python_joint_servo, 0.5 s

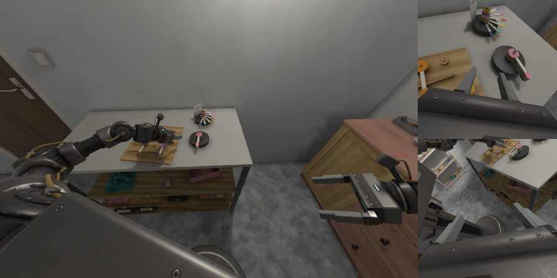R joints 52 65 -39 131 -62 28 -95, 381 -202 247, -6 83 -56, 97 -9 -24, 110. L joints 25 63 -33 107 -35 -25 -104, 587 401 86, 74 -24 -63, -32 -95 -1, 49. Torso joints 752. Camera 126 29 630, 65 25 -72, 36 -93 0
right.servo_j([0.911, 1.130, -0.674, 2.283, -1.084, 0.483, -1.667])
right.gripper.move(0.110)
left.servo_j([0.429, 1.104, -0.574, 1.875, -0.617, -0.438, -1.807])
left.gripper.move(0.049)
torso.move(0.752)

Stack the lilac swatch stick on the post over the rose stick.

right.servo_j([0.912, 1.129, -0.675, 2.282, -1.085, 0.482, -1.667])
left.servo_j([0.284, 1.285, -0.562, 1.741, -0.549, -0.048, -1.952])
